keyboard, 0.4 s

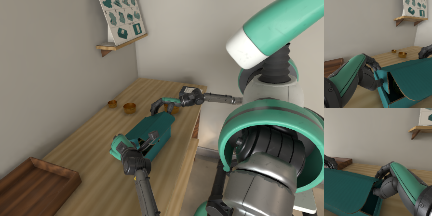R -33 506 749, -61 68 -40, -79 -43 44, 30, tips 14 24 124, 21 67 125, 4 71 125, -12 64 121, -28 66 109. L -140 509 554, 6 71 70, 80 38 -46, 31, tips 13 -26 124, 21 -69 126, 5 -74 126, -13 -65 121, -28 -67 109. Base. Camera 628, -1 52 85, 100 1 0

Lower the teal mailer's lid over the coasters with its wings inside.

R> x1 thumb 0 -1 0 index 0 1 0 L> a24 r34 s6 k7 l12 z25 thumb 1 14 0 index 0 -15 0 middle 0 -12 -1 ring 0 -14 1 little 1 -15 0
